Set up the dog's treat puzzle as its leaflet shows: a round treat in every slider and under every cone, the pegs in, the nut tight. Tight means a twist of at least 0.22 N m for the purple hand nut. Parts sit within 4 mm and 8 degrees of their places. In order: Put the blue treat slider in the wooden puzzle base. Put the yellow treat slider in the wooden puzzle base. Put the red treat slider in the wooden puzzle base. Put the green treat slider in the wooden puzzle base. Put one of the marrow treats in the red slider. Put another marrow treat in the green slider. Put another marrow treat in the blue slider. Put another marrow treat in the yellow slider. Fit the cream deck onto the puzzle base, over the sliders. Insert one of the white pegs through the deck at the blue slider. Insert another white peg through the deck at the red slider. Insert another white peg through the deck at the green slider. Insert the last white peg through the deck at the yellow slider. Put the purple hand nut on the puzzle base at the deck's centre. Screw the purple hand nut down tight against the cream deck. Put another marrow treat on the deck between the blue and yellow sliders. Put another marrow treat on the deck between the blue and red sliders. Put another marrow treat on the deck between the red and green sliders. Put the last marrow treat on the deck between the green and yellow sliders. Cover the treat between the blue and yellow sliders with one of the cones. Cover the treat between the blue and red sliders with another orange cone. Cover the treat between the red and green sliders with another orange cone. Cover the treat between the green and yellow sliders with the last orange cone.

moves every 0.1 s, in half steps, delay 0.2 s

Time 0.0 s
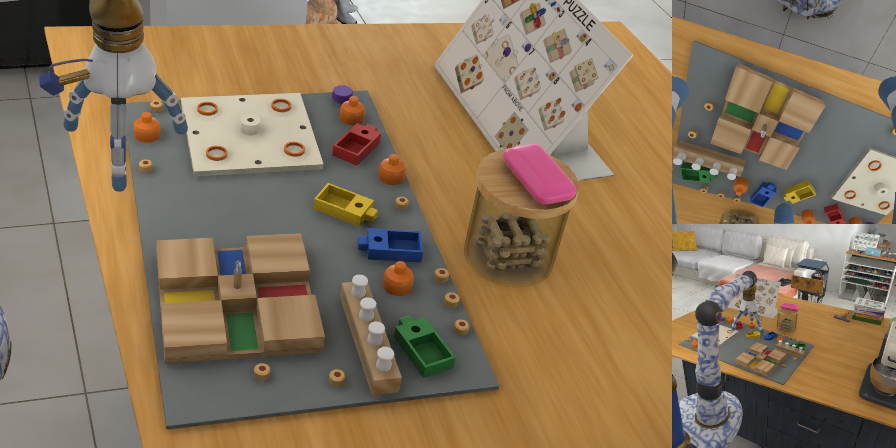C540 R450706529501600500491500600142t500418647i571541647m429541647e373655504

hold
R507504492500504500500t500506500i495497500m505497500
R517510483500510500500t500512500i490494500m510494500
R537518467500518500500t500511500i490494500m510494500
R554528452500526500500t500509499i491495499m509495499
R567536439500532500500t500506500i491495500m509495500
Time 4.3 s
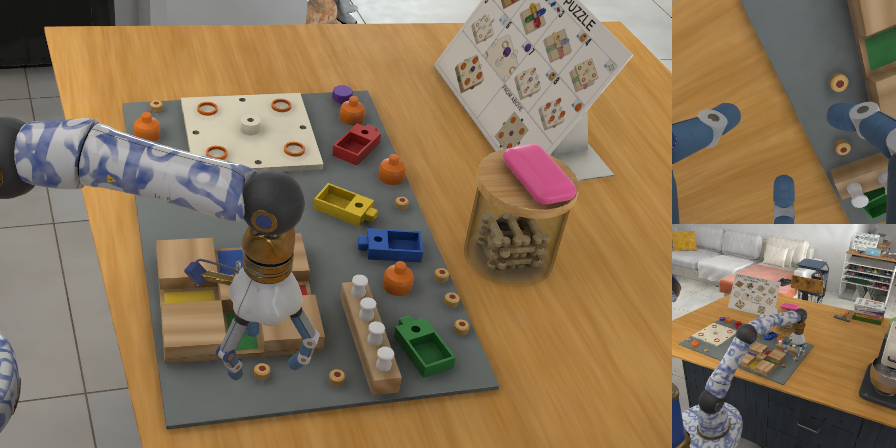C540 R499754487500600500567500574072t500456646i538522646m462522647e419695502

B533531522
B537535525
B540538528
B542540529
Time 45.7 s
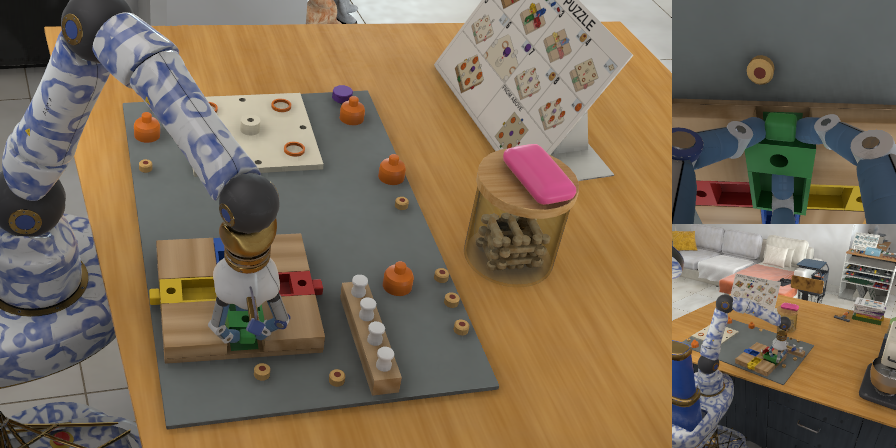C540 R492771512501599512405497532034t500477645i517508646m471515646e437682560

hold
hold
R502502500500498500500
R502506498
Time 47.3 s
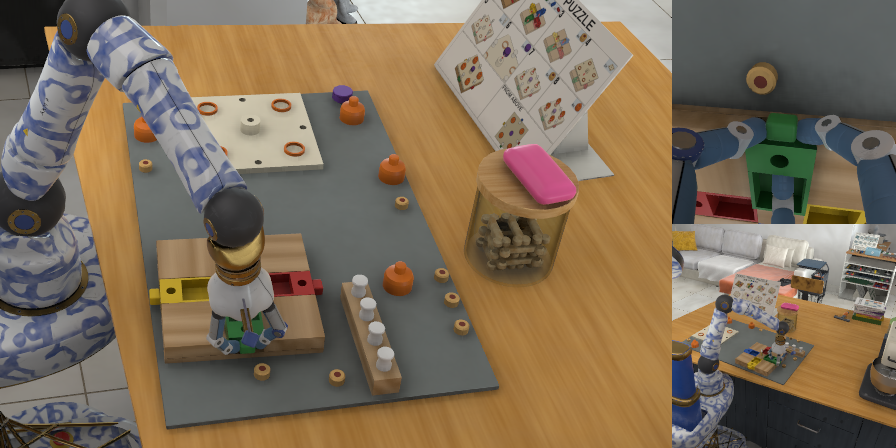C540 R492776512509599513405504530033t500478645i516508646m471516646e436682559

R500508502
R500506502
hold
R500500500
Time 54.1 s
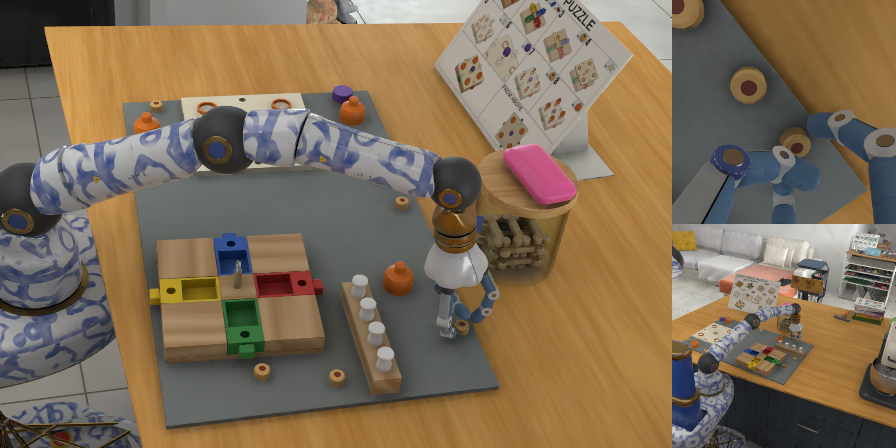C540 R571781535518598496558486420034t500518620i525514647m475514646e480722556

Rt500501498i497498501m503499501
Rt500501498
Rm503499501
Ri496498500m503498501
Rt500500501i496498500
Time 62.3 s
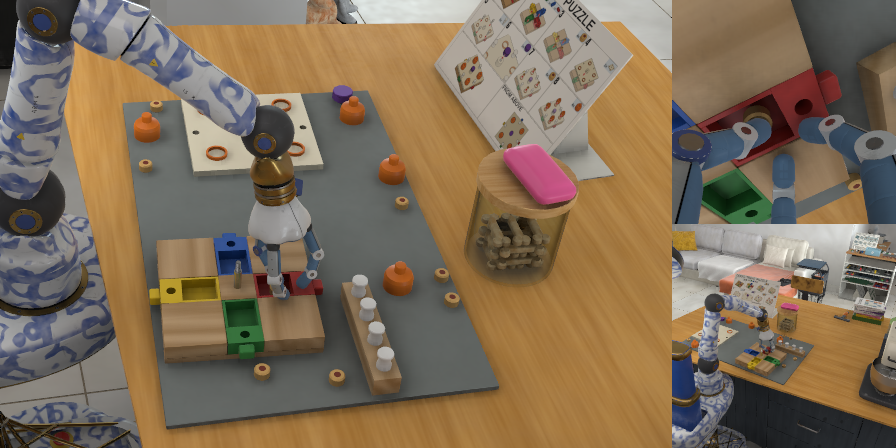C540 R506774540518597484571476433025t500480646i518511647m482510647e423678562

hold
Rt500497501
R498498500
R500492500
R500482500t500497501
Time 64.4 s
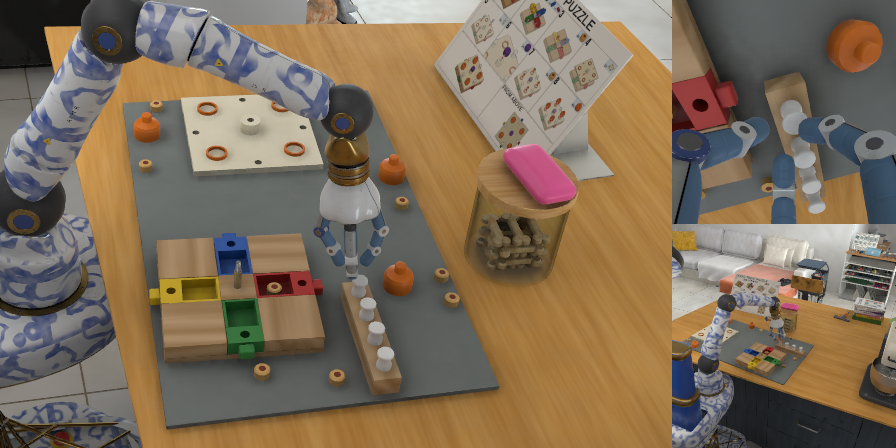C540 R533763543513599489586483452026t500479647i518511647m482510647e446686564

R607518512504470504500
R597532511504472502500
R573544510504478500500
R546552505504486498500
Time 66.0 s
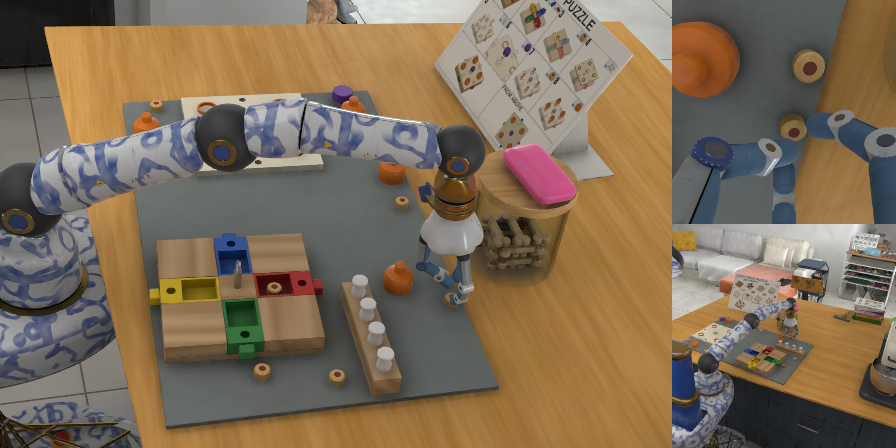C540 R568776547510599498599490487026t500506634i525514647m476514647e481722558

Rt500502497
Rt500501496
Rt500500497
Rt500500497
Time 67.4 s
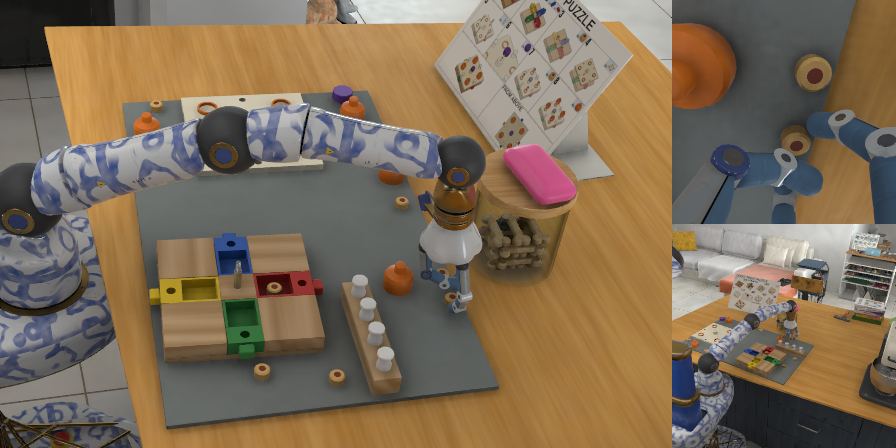C540 R568781547509600499599491487035t500519617i525514647m475514647e481723558

hold
Rt500500501i497499501m503499501
hold
Rt500500502
Rt500500503i497498501m503498501
Rt500500503i497498501m503498501
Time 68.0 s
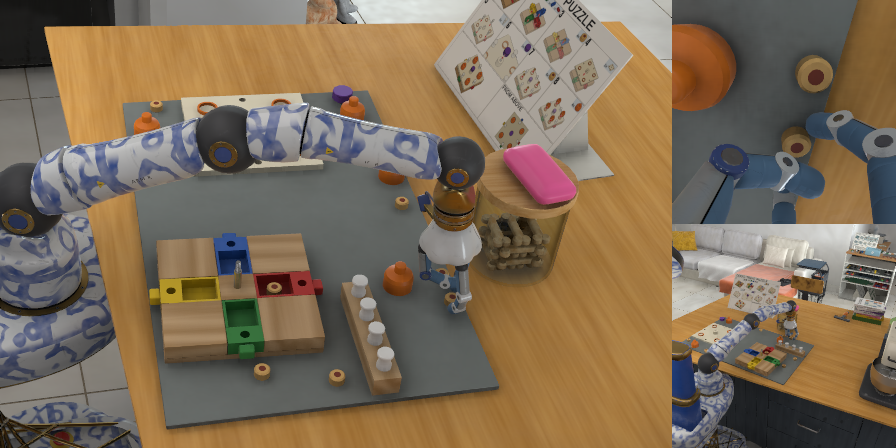C540 R568781547509600499599491487033t500520616i523513647m477513648e481723558

Rt500500503i497498500m504498500
Rt500500503i495497499m505497499
Ri495497499m505497499
Rt500500499i495497499m505497499
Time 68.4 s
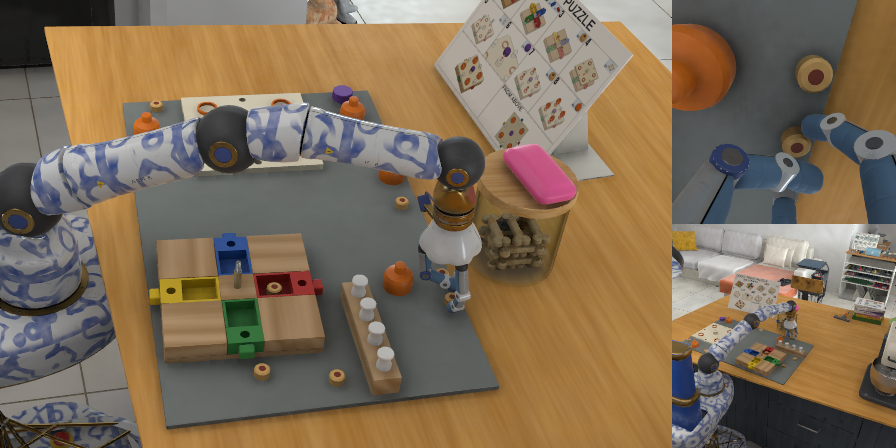C540 R568781547509600499599491487028t500520620i520511648m480512648e481723558

Rt500500499i494498499m506497498
Rt500500499i493498498m507497497
Ri492499497m507498497
R500498500i497500499m503501499
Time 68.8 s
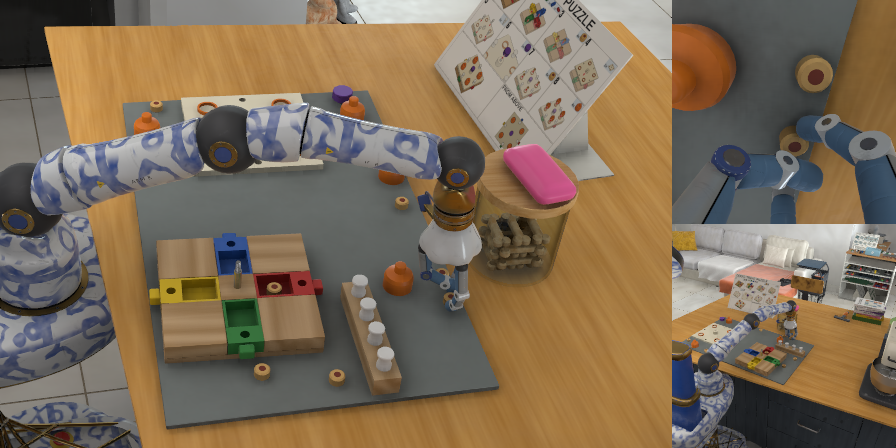C540 R568781547509600499599491487024t500520621i518509648m483509648e481723558

R498484500t500499502i498500500m502501500
R496466498500502500500t500500501
R484444495500504500500
R469430492500506500500t500499500m503499499
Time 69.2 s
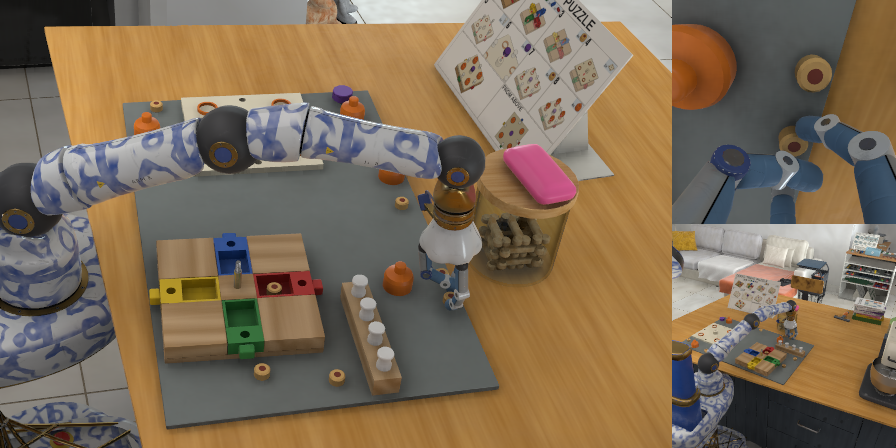C540 R568780547509600499599491487024t500519621i518509648m483509648e481723558

R443430486500508500500t500499500i497500499
R421442480500508500500
R405460477500510500500
R400474474500512502500
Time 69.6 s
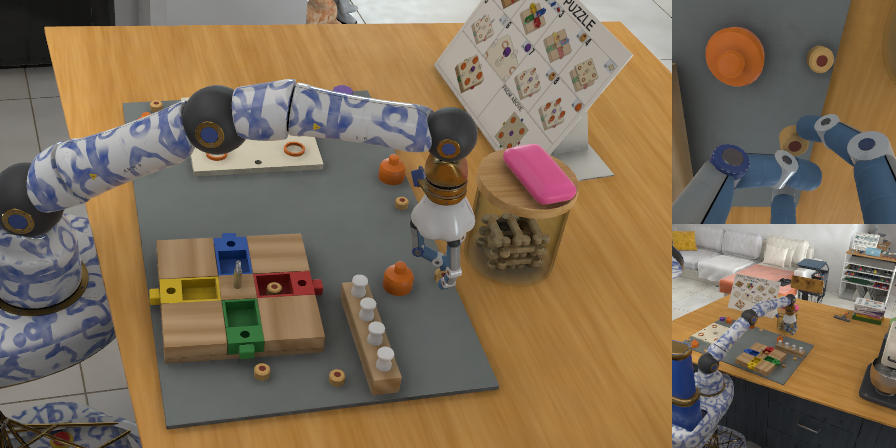C540 R561767545510600498598490483024t500519622i518509649m482509648e475712558

R400486474500512502500
R398494474500512502500
R396498474500512502500
R398498472500514502500
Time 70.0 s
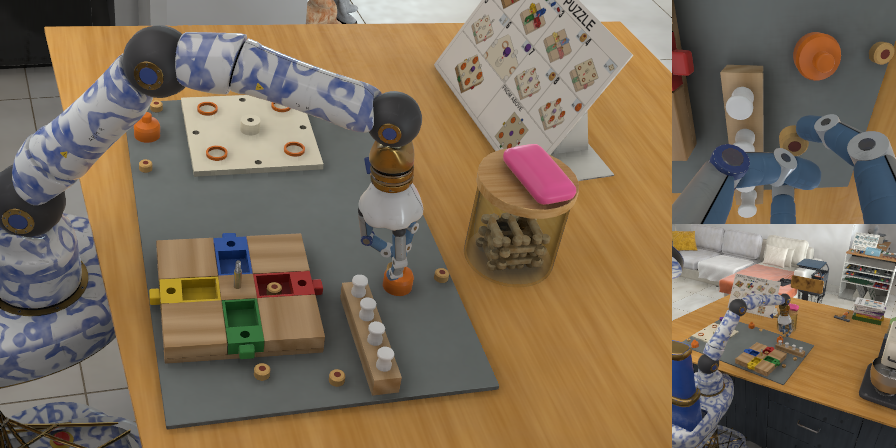C540 R540761540510599498596490475023t500518622i518509649m482509648e454692559

R400498472500514502500
R398500472500512502500
R398502472500512502500
R400504472500512504500
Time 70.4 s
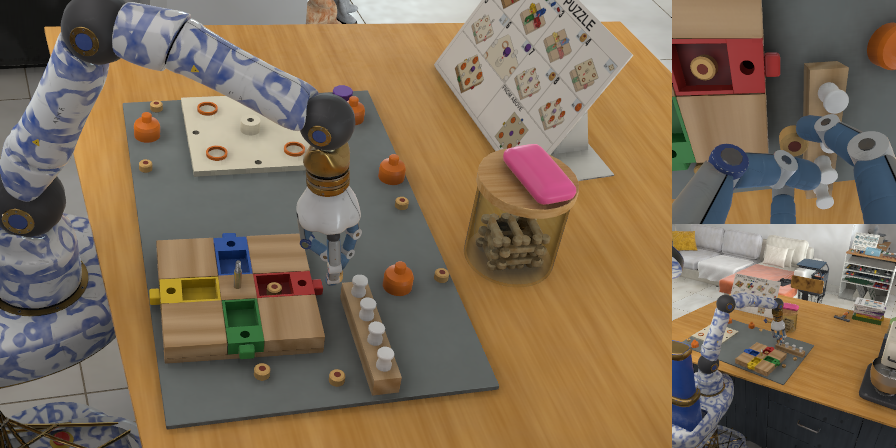C540 R518761535510599497593489466023t500519622i518509649m482509648e435682559

R406516475500510504500
R415530478500508502500
R441544483498506502500
R467552489500504502500
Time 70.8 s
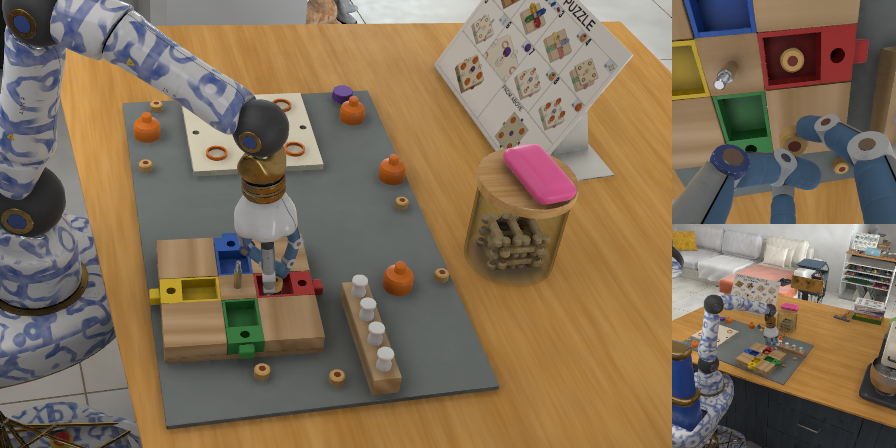C540 R496762529510599496590490459023t500519622i518509649m482509648e417677559

R486546495500504502500
R494532498
R498522500
R502516500
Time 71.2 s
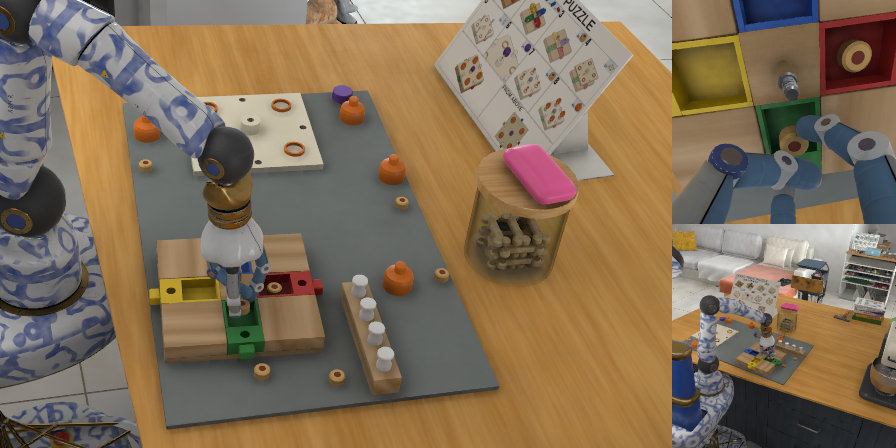C540 R488772527509599496589490455023t500519622i518509649m482509648e413677558

hold
R500502502
hold
R500500500
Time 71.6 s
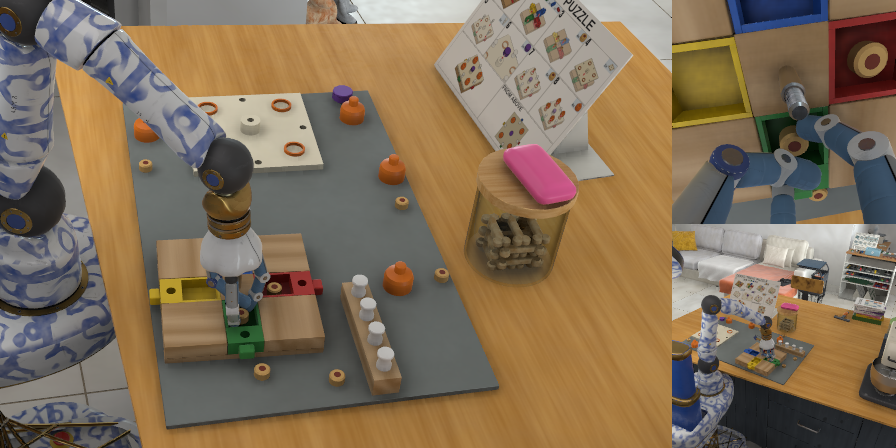C540 R488776527509600495589490455023t500519622i518509649m482509648e415677558

Rt500501500i501501500m499501500
Rt500501499
hold
Rt500499500i501501500m499501500
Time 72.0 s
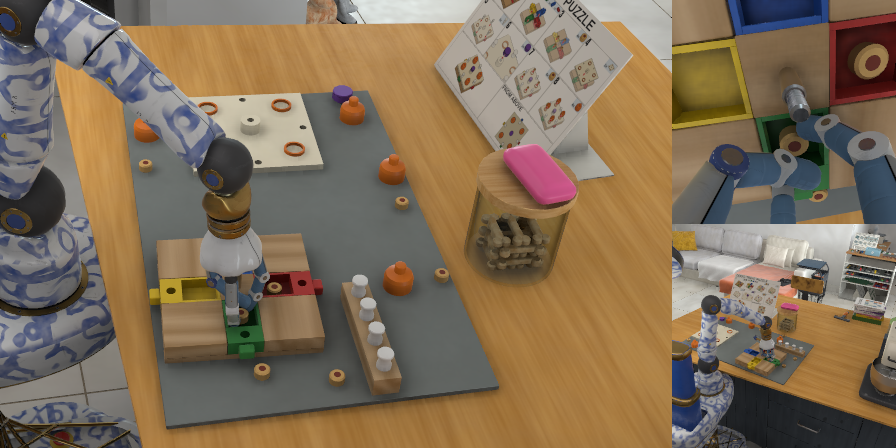C540 R487776527509599495589490455025t500519622i519510649m482510648e415677558

Rt500499500
Rt500500499
Rt500501499i501501500m499501500
Rt500501501
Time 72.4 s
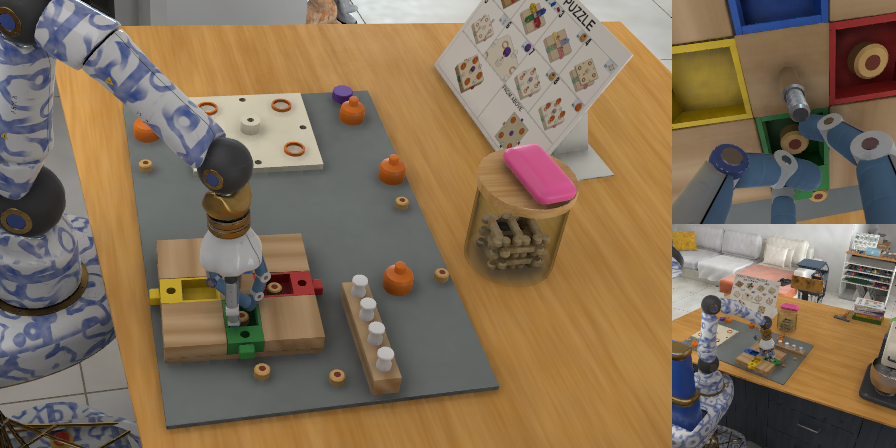C540 R487776527509599495589490455026t500519621i520510649m481511648e415677558

Rt500501500
Rt500499500i501501500m499501500
Rt500499501
Rt500499500
Rt500500499i501501500
R500498500t500501500i502501500m498501500
R500486500t500500501
R504468500500498500500i502502500
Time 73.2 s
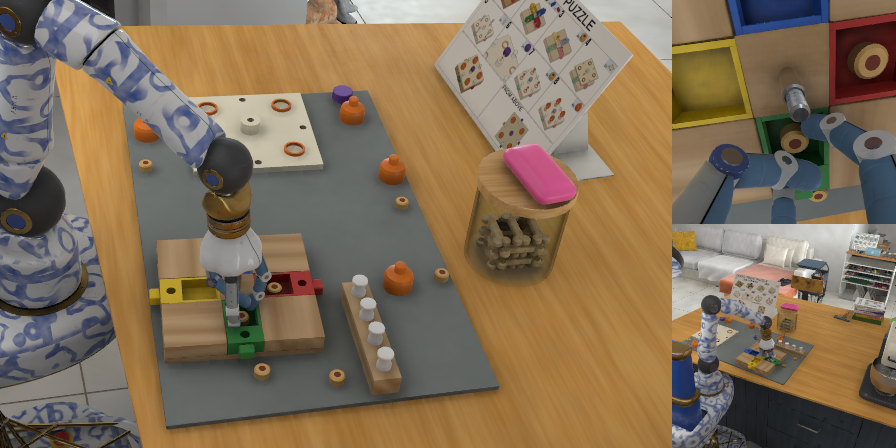C540 R487776527509599495589490455028t500519621i521512649m480512648e415677558

R519450509500496500500t500500499m498501499
R539444517500494500500t500500499i502501499
R564458529500492502500i502501499m498501499
R585476537500488502500t500500499m498501499
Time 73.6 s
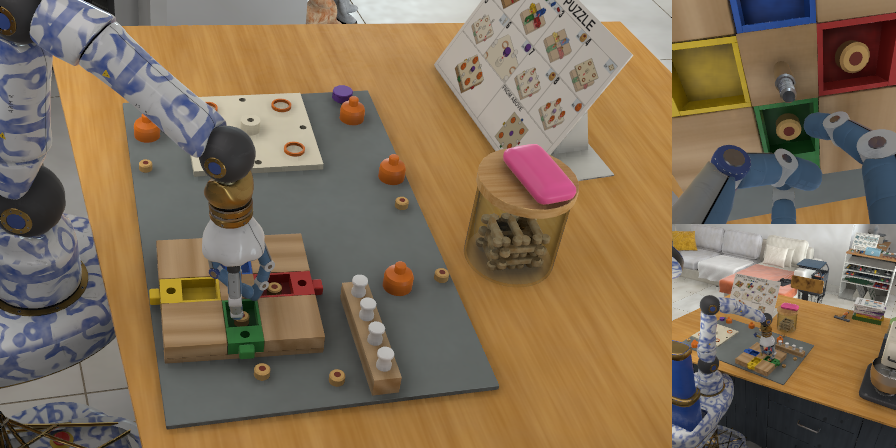C540 R489770528509599496589490456032t500519621i523513649m478513648e413677559

R597492542500486502500t500501500i502501499
R595500543502486502500t500500501i501501499
R595502543502486502500t500500501i500500499
R597500544500484500500t500499500
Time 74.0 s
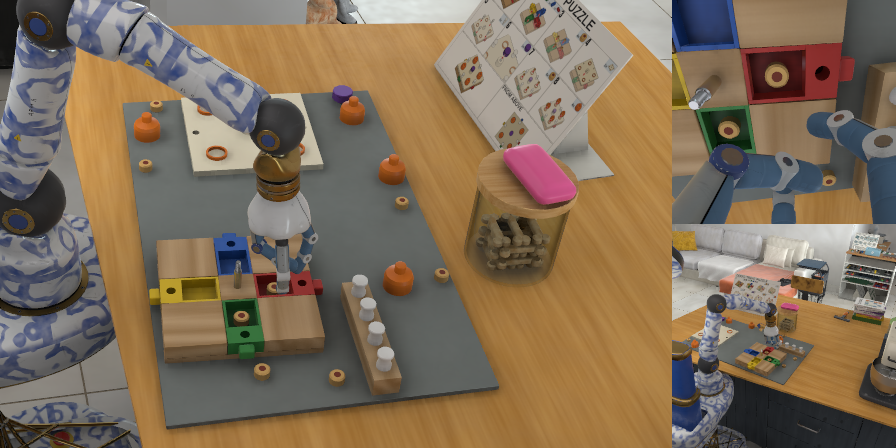C540 R506763535508600496593491463035t500520620i525514648m476514647e426679559

R597500542500484500500
R595502541500484500500
R595502541502484500500t500501499
R597502544502484498500t500501499
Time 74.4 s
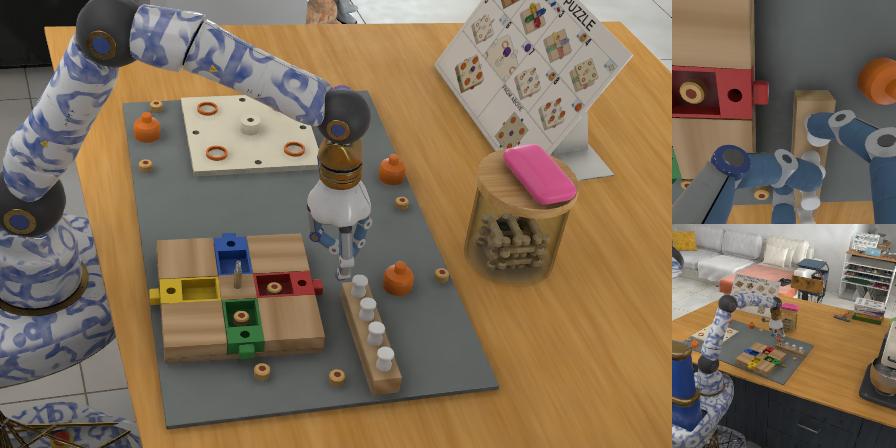C540 R526763544506600497596494474035t500519621i525514647m475514647e444685561

R597504542500484498500t500501498
R595508541500486500500t500499500
R589522539502488500500t500499500
R578536532502490498500t500499500
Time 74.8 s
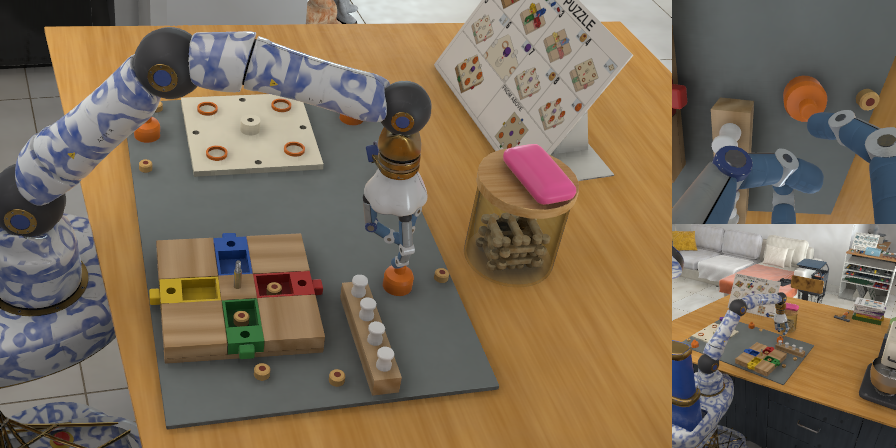C540 R546763553505600498599495486035t500520620i525514647m475514647e462698562

R554546522500492498500t500500499
R533548513500494498500
R518538505500496498500t500501499
R508526501
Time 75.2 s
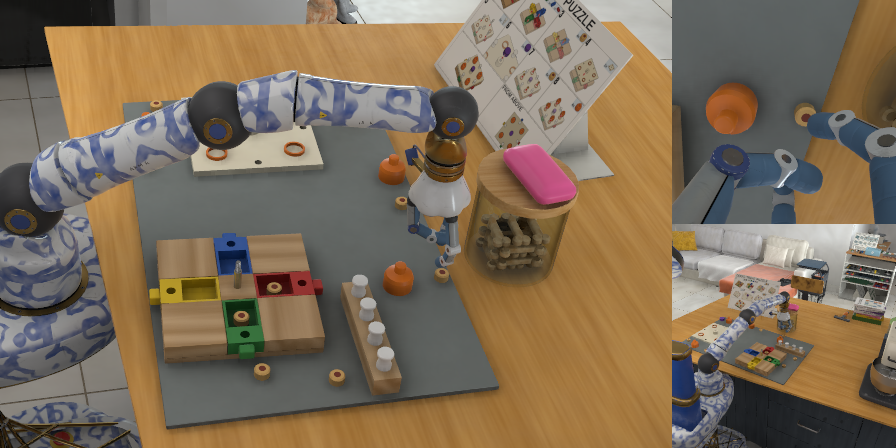C540 R562770560504600499600496493035t500519619i525514647m475514647e479719563

R502512500t500500501
Rt500500502
Rt500500503
hold
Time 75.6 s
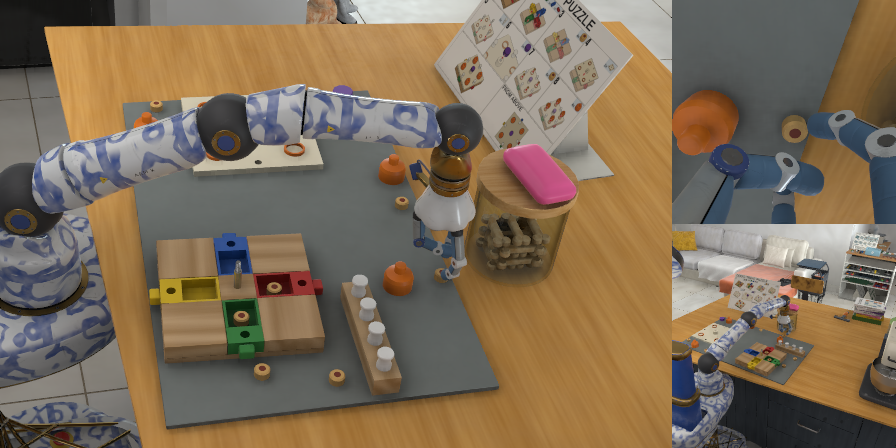C540 R565776561505600499600495495035t500520619i525514647m475514647e481722563

R500500500t500500499
R500506500500498502500t500500499
R500514500
R500518500
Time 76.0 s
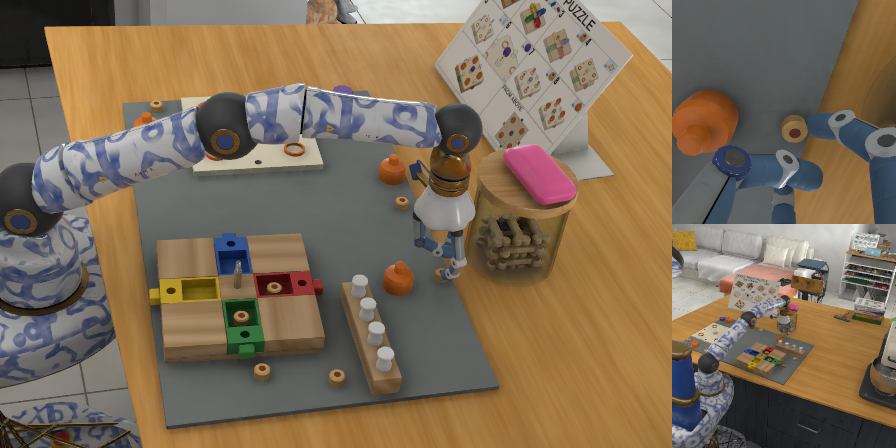C540 R565776561505600499600495495035t500520621i525514647m475514647e480721563

R500518500t500500501
R500514500
R500510500t500500499
R500504500
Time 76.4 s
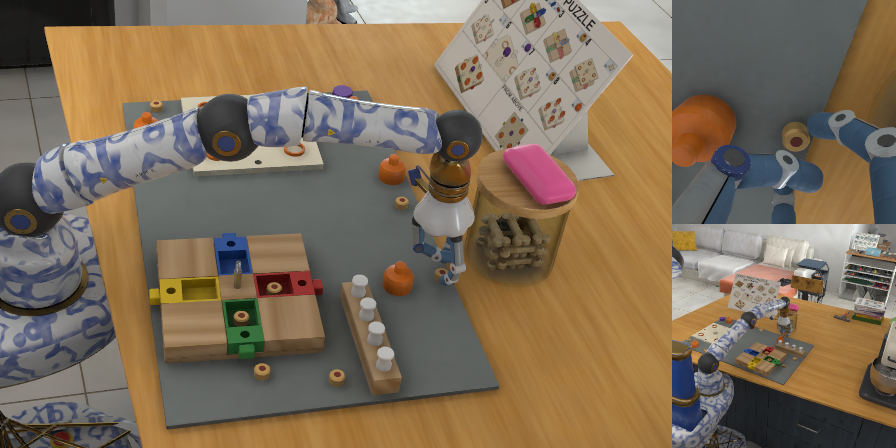C540 R565779561504600499600496496035t500520621i525514647m475514647e481722564

hold
hold
Rt500500501
Rt500500502i497498501m503499501
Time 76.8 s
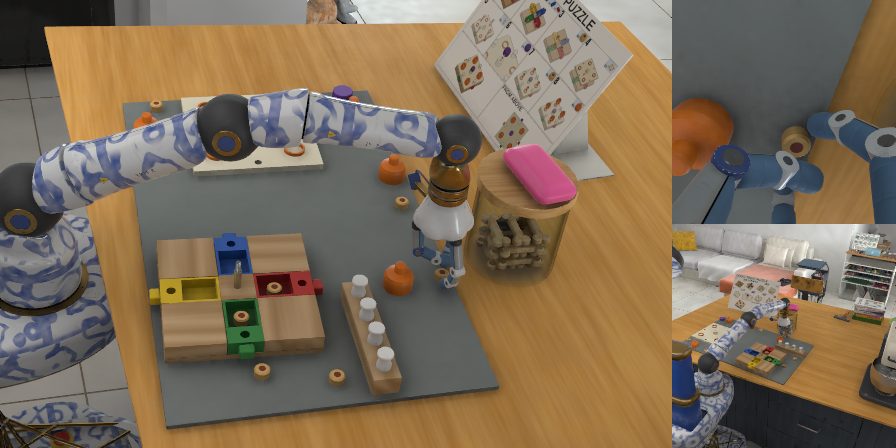C540 R565781561504600499600496496035t500520620i525514647m475514647e481722564

Rt500499503
hold
Rt500500499i497499501m503498501
Ri497498501
Ri496498500m504498500
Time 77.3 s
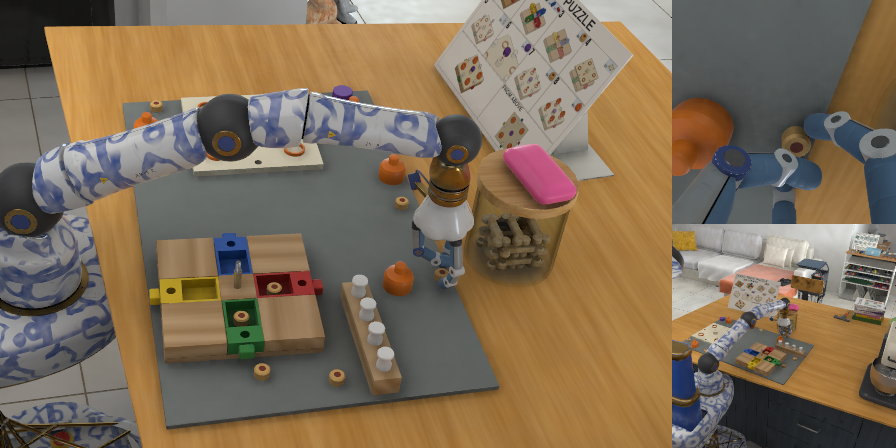C540 R565781561504600499600496496031t500519622i522513648m478513648e481722564

Rt500500499i495497499m505497499
Rt500500501i495497499m505497499
Ri495497499m505497499
Rt500499502i494497498m506497498
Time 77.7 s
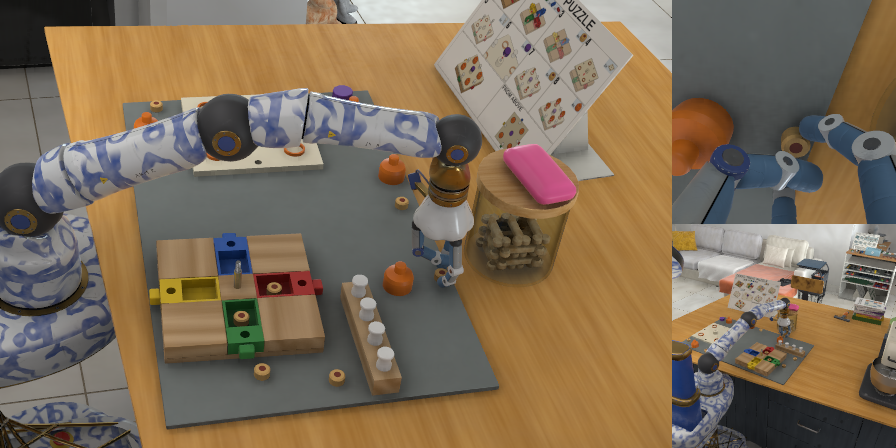C540 R565781561504600499600496496026t500520621i519511648m481511648e481722564

Ri493498497m507498497
Rt500500498i492499497m508499497
Ri491500497m508500497
R500496500t500500499i497500499m503500499
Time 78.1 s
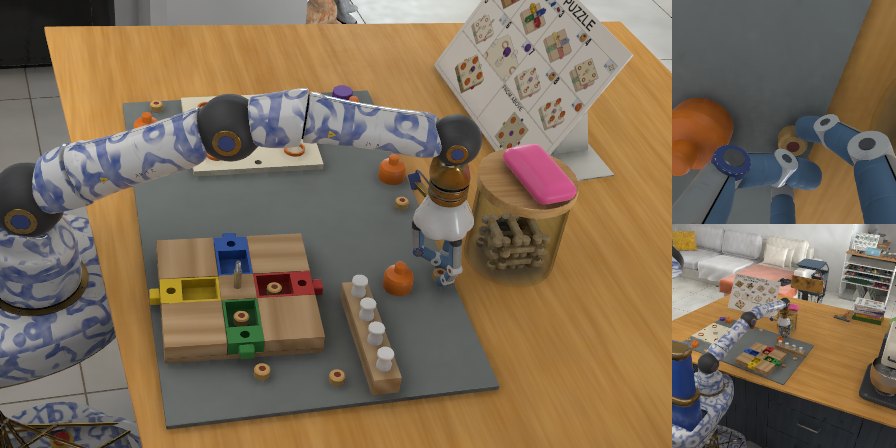C540 R565781561504600499600496496022t500519622i517508648m483508648e481722564

R498482500500498500500t500500499i498500499m502500499
R492466499500496500500t500500501
R474446496500490500500
R454434495500484500500
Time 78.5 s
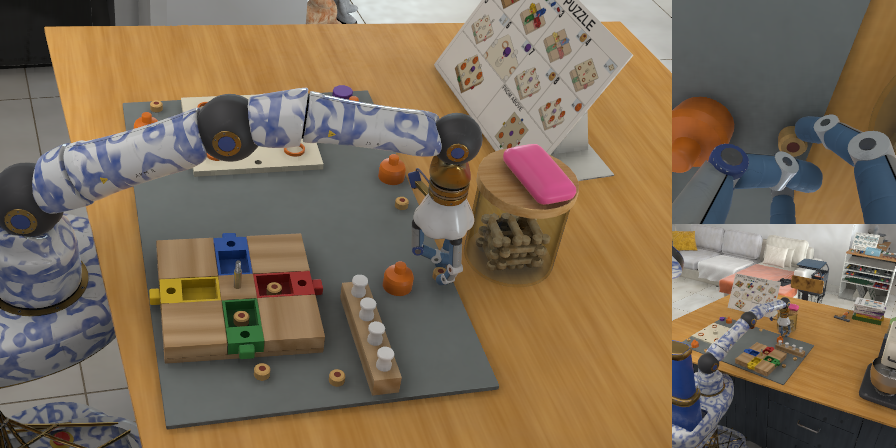C540 R565780561504600499600496496023t500519620i517509648m482509648e481722564

R427440490500478500500
R405458489500472502500
R391476488500468502500
R389490487500466502500
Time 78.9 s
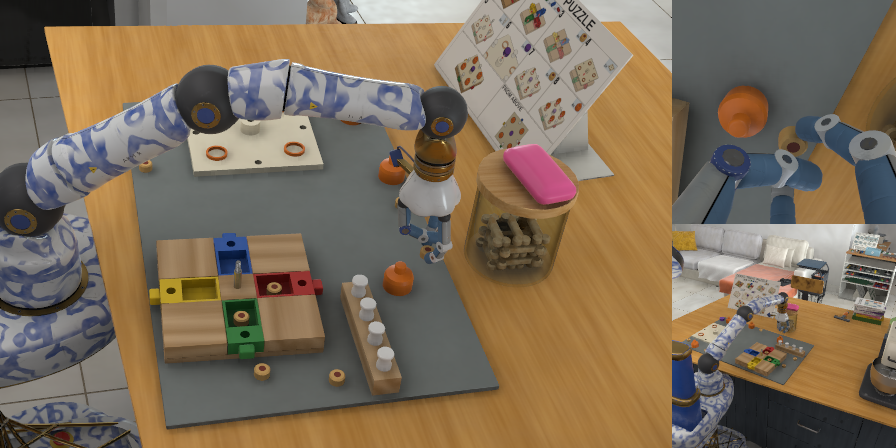C540 R555768560505600499600495507023t500519621i517509648m482509648e471707563

R389498485500464502500
R389498485500464502500
R389498487500464502500
R389498487500464502500
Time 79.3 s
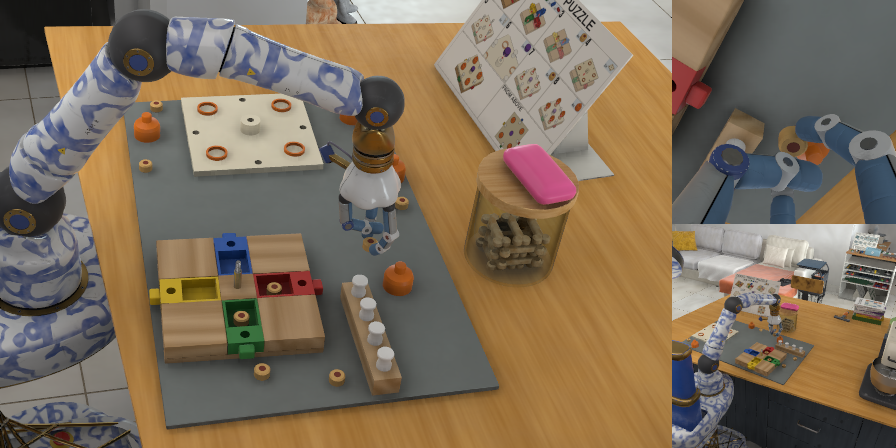C540 R532765557505600500595495532024t500519621i517509648m482509648e449688561

R391500488500466504500
R391500486500468504500
R391502488500470502500
R397506488500472502500
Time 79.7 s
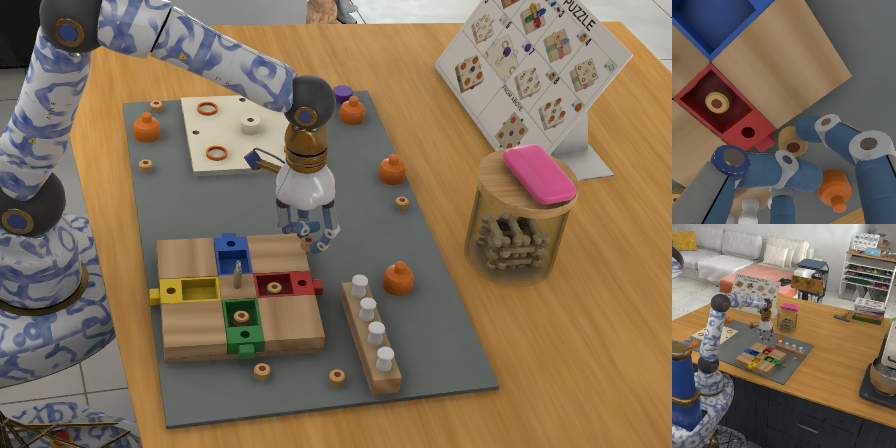C540 R508765554505600501583495555024t500519621i517509648m482509648e428679560

R417522490500478504500
R442536492502486504500
R470538496502492502500
R490534499
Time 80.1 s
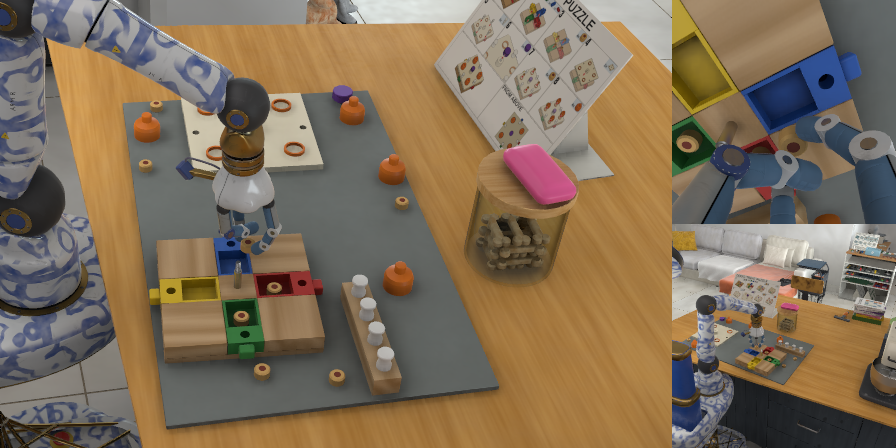C540 R487767552504600502571496571023t500519621i517509648m482509648e409676561

R500526500
R500518500
R500510500
hold
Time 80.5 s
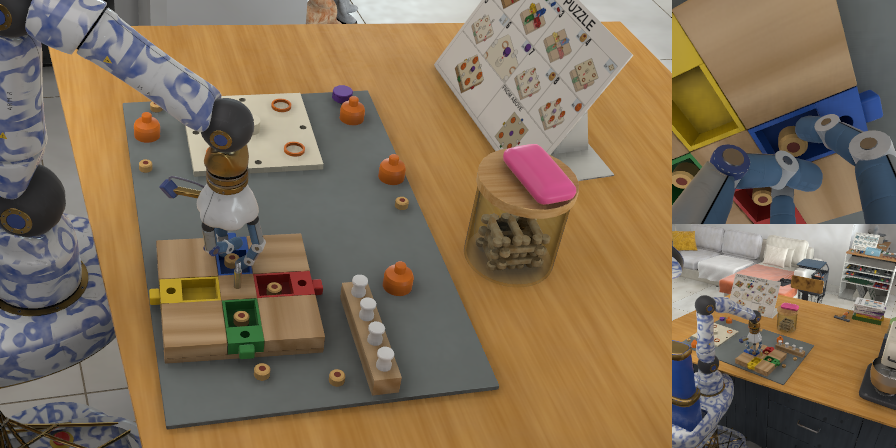C540 R483775552503600503568496573024t500519621i517509648m482509648e409676561

hold
R500498500
Ri501501500m499501500
hold
hold
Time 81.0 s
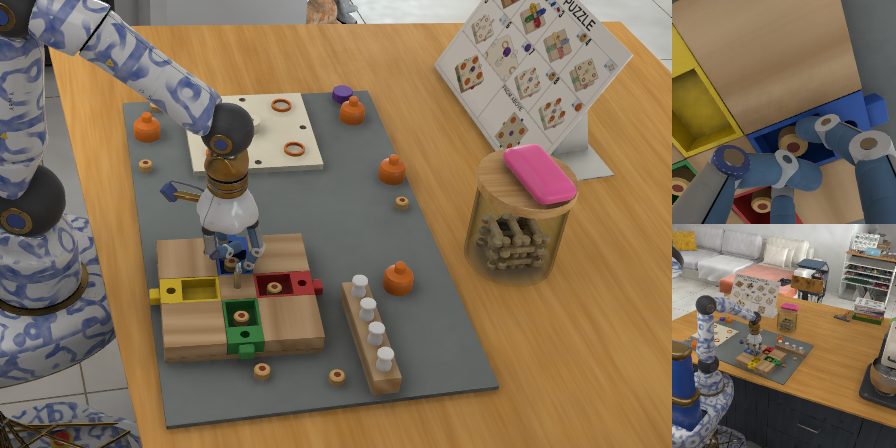C540 R483776552503600503568496573024t500519621i518509648m482509648e409676561

Ri501501500m499501500
Rt500500501
hold
Rt500499500i501501500m499501500
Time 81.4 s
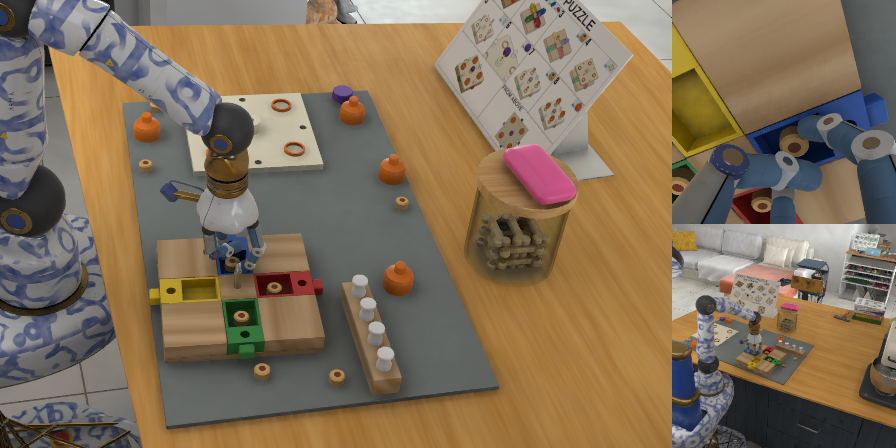C540 R483776552503600503568496573026t500519621i519510648m481510648e409676561

Rt500499500
hold
Rt500501499i501501500m499501500
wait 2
Rt500499500i501501500m499501500
R500498500t500500499i502502499m498502499
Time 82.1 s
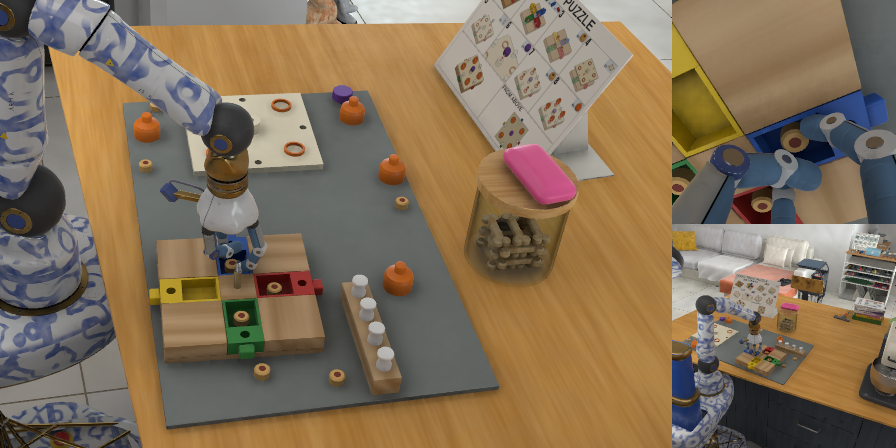C540 R483776552503600503568496573029t500520621i520511648m479512648e409676561

R500484500
R500466498500502500500
R503444490500516500500i502501499m498501499
R508428477500534502500t500500502i503502500m498501500
R516430451500548504500i502501500
